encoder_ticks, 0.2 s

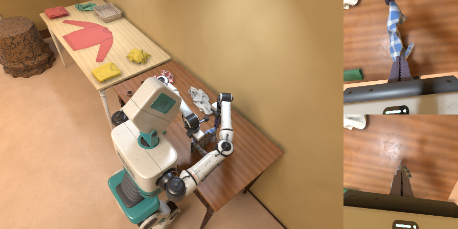R joints 93 1 -76 50 -96 103 49, 568 -23 956, -1 0 -100, -1 -100 0, 3. L joints 106 9 -90 108 -89 90 99, 387 -28 956, 26 1 -97, -1 -100 -1, 2. Torso joints 305. Base. Camera -229 -516 2118, 41 49 -77, 79 -61 3
3109,2063,1179,2615,957,3217,2603,3,3253,2149,1023,3279,1035,3074,3171,2,305,0,0,2048

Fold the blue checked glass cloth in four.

3109,2063,1179,2615,957,3217,2603,5,3253,2149,1023,3279,1035,3074,3171,5,305,0,0,2048
